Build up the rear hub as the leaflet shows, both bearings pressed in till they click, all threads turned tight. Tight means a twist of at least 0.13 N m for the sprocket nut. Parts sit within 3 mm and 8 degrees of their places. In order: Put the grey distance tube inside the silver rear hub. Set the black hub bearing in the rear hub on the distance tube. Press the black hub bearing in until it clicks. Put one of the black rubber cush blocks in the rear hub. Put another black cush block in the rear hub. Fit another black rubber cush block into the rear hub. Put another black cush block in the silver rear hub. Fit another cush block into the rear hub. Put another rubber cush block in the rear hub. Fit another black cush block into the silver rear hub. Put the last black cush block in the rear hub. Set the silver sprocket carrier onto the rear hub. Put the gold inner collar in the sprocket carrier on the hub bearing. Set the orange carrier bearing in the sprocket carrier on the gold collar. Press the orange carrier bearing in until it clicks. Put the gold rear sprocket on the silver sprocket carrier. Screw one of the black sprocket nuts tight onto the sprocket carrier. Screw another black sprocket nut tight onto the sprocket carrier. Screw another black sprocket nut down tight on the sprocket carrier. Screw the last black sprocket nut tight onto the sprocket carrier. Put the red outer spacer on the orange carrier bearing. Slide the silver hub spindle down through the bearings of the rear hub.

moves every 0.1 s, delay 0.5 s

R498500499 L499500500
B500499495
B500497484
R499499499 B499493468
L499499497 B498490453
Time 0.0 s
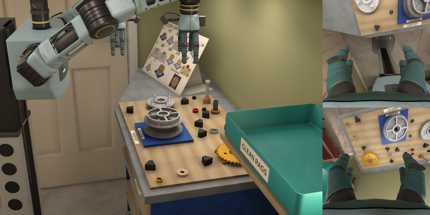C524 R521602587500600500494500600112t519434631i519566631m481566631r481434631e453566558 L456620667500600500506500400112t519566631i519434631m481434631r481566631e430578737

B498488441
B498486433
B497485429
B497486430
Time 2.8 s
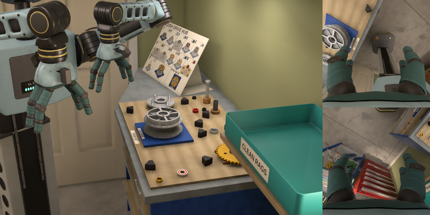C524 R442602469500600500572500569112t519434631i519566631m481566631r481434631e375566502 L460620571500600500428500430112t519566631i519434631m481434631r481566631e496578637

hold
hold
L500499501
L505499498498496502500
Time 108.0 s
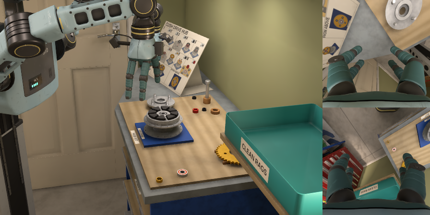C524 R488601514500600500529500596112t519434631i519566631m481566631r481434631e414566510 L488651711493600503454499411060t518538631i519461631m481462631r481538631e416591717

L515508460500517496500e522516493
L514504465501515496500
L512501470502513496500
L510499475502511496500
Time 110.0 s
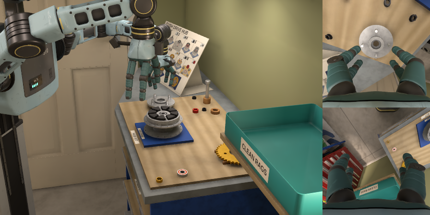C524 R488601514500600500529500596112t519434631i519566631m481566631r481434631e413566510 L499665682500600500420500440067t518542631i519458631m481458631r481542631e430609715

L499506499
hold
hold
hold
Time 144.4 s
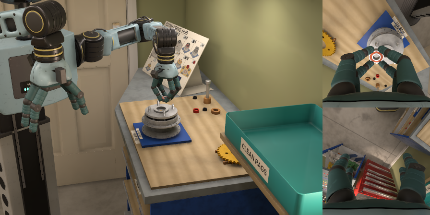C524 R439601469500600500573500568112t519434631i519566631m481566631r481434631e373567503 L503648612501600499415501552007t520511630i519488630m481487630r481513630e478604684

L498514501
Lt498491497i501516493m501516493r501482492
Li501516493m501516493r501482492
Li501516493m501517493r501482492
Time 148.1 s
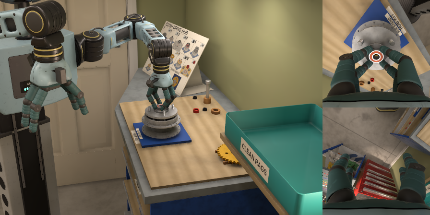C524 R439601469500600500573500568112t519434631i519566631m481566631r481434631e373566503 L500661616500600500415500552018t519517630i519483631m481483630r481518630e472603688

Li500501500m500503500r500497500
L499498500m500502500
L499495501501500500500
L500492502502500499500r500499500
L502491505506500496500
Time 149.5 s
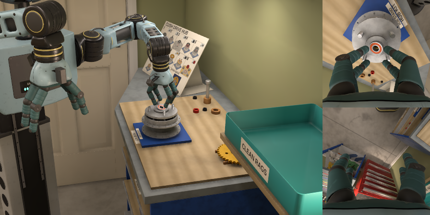C524 R439602469500600500573500568112t519434631i519566631m481566631r481434631e373566503 L502658620507599511415500552030t519523631i519477631m481477631r481523631e475603686

Lr500490500
Lt500495500i500505500m500505500r500496500
Lt500495500i500505500m500505500r500495500
Lt500495500i500505500m500505500r500496500
Lt500498499i500503499m500503499r500497499
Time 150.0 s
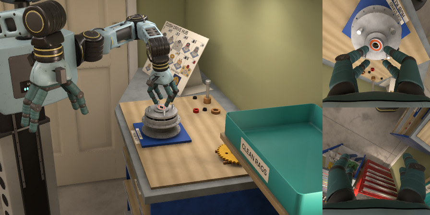C524 R439601469500600500573500568112t519434631i519566631m481566631r481434631e373566503 L502657620508599513415500552030t519523631i519477631m481477631r481523631e475603686

Lt500494498i500510497m500509497r500490497
Lt500498499i500504499m500503499r500497499
Lt500494498i500510497m500509497r500491497
Lt500502502i500497502m500498502r500503502
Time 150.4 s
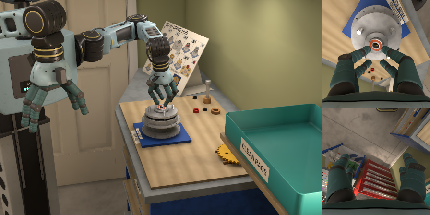C524 R439601469500600500573500568112t519434631i519566631m481566631r481434631e373566503 L502657620508599513415500552017t519517631i519483631m481483631r481517631e475603686

Lt500498500i500503499m500503499r500497499
L499499500t500503502i500495502m500495502r500505502
Li500496501
hold
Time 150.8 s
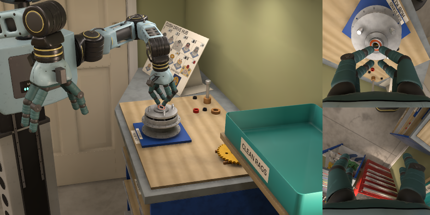C524 R439601469500600500573500568112t519434631i519566631m481566631r481434631e373566503 L502657620508599513415500552006t519512630i519490630m481489629r481510629e475603686

L499498501t500501500m500498501
hold
hold
hold
L500499500
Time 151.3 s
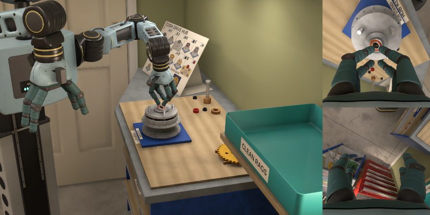C524 R439601469500600500573500568112t519434631i519566631m481566631r481434631e373566503 L502657620508599513415500552010t519513631i519487631m481487631r481512631e475603686

L500501500
L499503500
L499505500
L498505500
L498505500
L498505501
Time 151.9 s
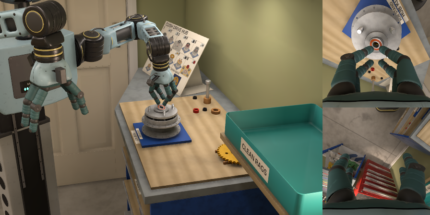C524 R439601469500600500573500568112t519434631i519566631m481566631r481434631e373566503 L502657620508599513415500552010t519513631i519487631m481486631r481513631e475603686

hold
hold
L499500500
hold
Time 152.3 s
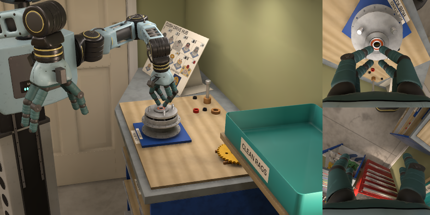C524 R439601469500600500573500568112t519434631i519566631m481566631r481434631e373566503 L503658620508599513415500552010t519513631i519487631m481486631r481513631e475603686

hold
L499501500
L499502500
L499504501
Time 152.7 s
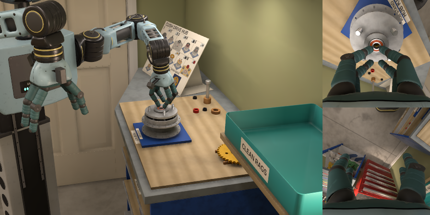C524 R439601469500600500573500568112t519434631i519566631m481566631r481434631e373566503 L503660621508599513415500552010t519513631i519487631m481486631r481513631e475603686

L499507501
L500508501
L500510501i500500501
L500511502
L500511502t500501501
L500512502
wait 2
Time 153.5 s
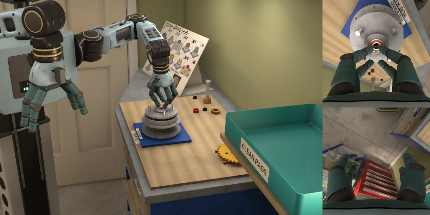C524 R438601469500600500573500568112t519434631i519566631m481566631r481434631e373566503 L502660621508599512415500552010t519513630i519486630m481486631r481513631e475603686

Lm500503499r500499500
Lt500496499i500508497m500510496r500491497
Lt500491497i500515494m500517493r500484493
Lt500489496i500519492m500517492r500483492
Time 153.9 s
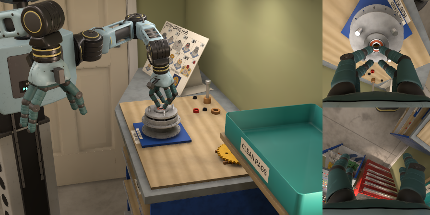C524 R438602469500600500573500568112t519434631i519566631m481566631r481434631e373566503 L502660621508599512415501552010t519513630i519486630m481486631r481513631e474603687

L502511501
Lt500512504i500484505m500485503r500514503
L504504499t501519505i500480505m500482503r500517503
L504498499t501521505
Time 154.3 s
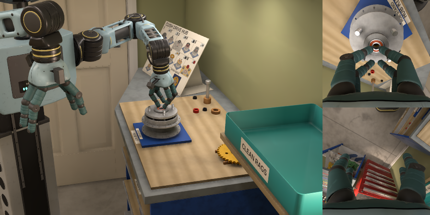C524 R438602469500600500573500568112t519434631i519566631m481566631r481434631e373567503 L502660621508599511415500552007t518512629i519489629m481493629r481507629e474603687

L501492499t501522504i500485502
L498488500t500521504i500483503
L496488501i500488502
Lt500499500i500497501m500496501
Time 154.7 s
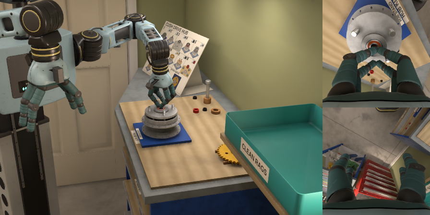C524 R438601469500600500573500568112t519434631i519566631m481566631r481434631e373567503 L502661621507599512415500553004t518511628i519491629m481487630r481513630e475603687

Lt500491499i500502500m500499500
Lt500490499
hold
hold
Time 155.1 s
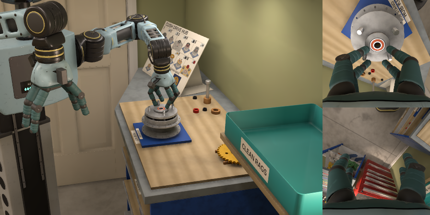C524 R439601469500600500573500568112t519434631i519566631m481566631r481434631e373566503 L503658621508599513415500552042t519533632i519475631m481478631r481522631e475603686

L501492498t500505500i500495500m500494500r500507500
L505486494500498500500t500517500i500483500m500482500r500519500
L518484482499492501500t500521500i500478500m500478500r500523500
L532488469498485501500
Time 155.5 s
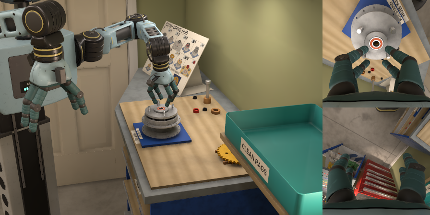C524 R439601469500600500573500568112t519434631i519566631m481566631r481434631e373566503 L502657621508599513415500552032t519524632i519476631m481477631r481523631e475603686

L544497458496480501500
L550506451496478501500
L553512449495476501500
L554515447495476501500
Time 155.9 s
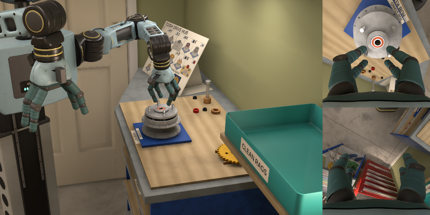C524 R439601469500600500573500568112t519434631i519566631m481566631r481434631e373566503 L504654619507599513414500550057t519538632i519464632m481464631r481536632e477603685

L555516447495475500500e531514441
L555516447495475499500
L557516447495476498500
L557516448495476498500
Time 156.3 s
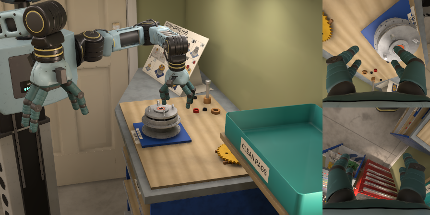C524 R439602469500600500573500568112t519434631i519566631m481566631r481434631e373566503 L519655605502599511405499530075t519545632i519454631m481455631r481546631e490608671

L553520452495478497500
L547523458496480497500
L535529468497485497500
L523534479498490497500
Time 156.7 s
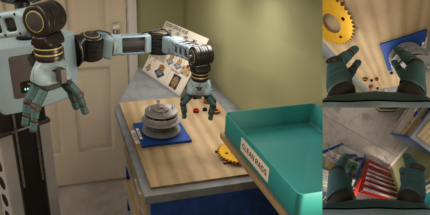C524 R439601469500600500573500568112t519434631i519566631m481566631r481434631e373566503 L537659589498600506400498504075t519545632i519454631m481455631r481546631e499612652

L512535490
L505534496499497498500
L501529500
L500523500
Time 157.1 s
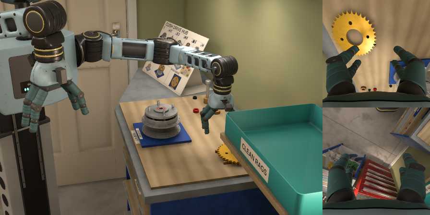C524 R439602469500600500573500568112t519434631i519566631m481566631r481434631e373566503 L552666575498600501402498482075t519545632i519454631m481455631r481546631e502615632

L499515501
L499508500
hold
hold
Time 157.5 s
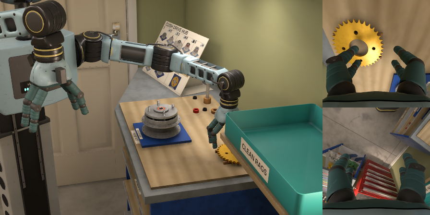C524 R439601469500600500573500568112t519434631i519566631m481566631r481434631e373566503 L556677572499600500403499477075t519545632i519454631m481455631r481546631e502619626

hold
hold
L501505502t500496500i500504500m500505500r500496500
L504511503
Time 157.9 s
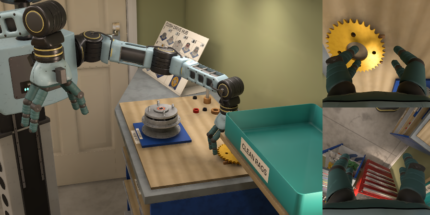C524 R439601469500600500573500568112t519434631i519566631m481566631r481434631e373566503 L556681572500600500403500477075t519545632i519454631m481455631r481546631e501620626

L504516503i500505500m500505500r500496500
L502516502t500500499i500501500m500501500r500499500
L501512501t500496500i500507500m500507500r500493500
Lt500498500i500502500m500501500r500497500
Lt500495500i500508500m500508500r500492500
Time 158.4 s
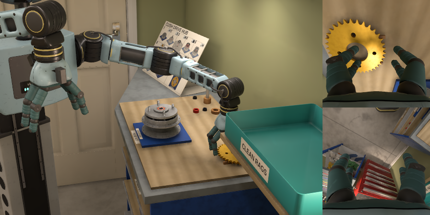C524 R439601469500600500573500568112t519434631i519566631m481566631r481434631e373566503 L557683572500600500403500477070t519543632i519456631m481457631r481544631e501621625

Lt500500499i500499500m500498500r500501500
Lt500501500
hold
Lt500493500i500506500m500507500r500494500
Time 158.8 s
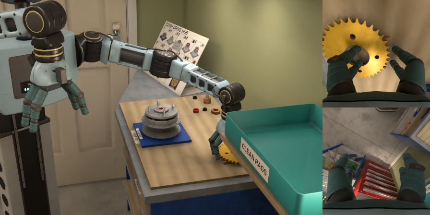C524 R439601469500600500573500568112t519434631i519566631m481566631r481434631e373566503 L558687572500600500403500477063t519540631i519461631m481462631r481539631e501622623

Lt500488500i500512500m500512500r500488500
Lt500488500m500512500
Lt500499500i500504500m500503500r500499500
Lt500491498i500515497m500514497r500486497
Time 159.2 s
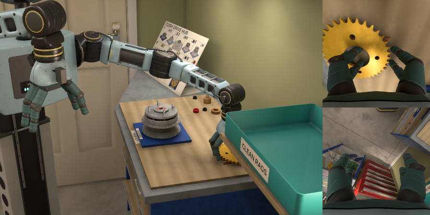C524 R439601469500600500573500568112t519434631i519566631m481566631r481434631e373566503 L558687572500600500403500477063t519540631i519461631m481461631r481540631e501622623

Lt500481494i500530490m500529490r500471490
Lt500473490i500540483m500539483r500460483
Lt500474491r500461484
Li500538484m500537484
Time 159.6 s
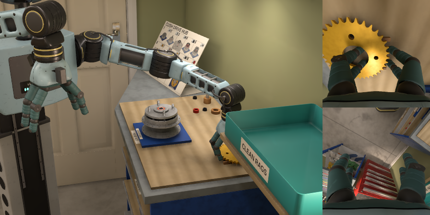C524 R439601469500600500573500568112t519434631i519566631m481566631r481434631e373566503 L558687572500600500403500477048t519533631i519468632m481469631r481533632e501622623

Lr500463485
Lt499476493
hold
hold
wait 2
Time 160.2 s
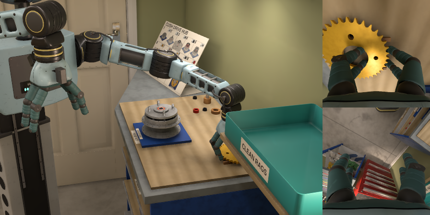C524 R439601469500600500573500568112t519434631i519566631m481566631r481434631e373566503 L558687572500600500403500477045t519530630i519469631m481470631r481531631e501622623

L497498500
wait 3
L498491501
L496482501500499500500
L489469504500494500500
L480460507500487500500
L467457513500478499500
L457460518500470500500
L450464522500464500500
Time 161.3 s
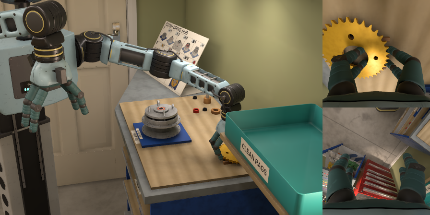C524 R439602469500600500573500568112t519434631i519566631m481566631r481434631e373566503 L557686572500600500403500477045t519530630i519469631m481470631r481531631e501622624

L448467524500461500500
L447469525501460500500
L448469526501460501500
L449470528501460501500
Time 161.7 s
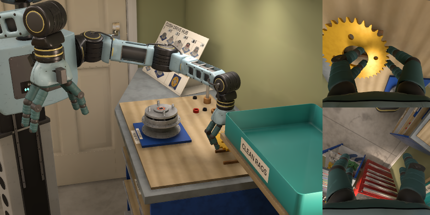C524 R439601469500600500573500568112t519434631i519566631m481566631r481434631e373566503 L550674575500600500409500459045t519530630i519469631m481470631r481531631e502618636

L450470529500460501500
L451470531500460501500
L452470532500460501500
L453470534501460501500
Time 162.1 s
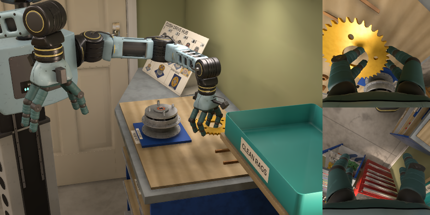C524 R439601469500600500573500568112t519434631i519566631m481566631r481434631e373566503 L533663583501600500438500422045t519530630i519469631m481470631r481531631e499615651

L454471535501460501500
L456478534501462501500
L460487531501466501500
L471503523501476501500
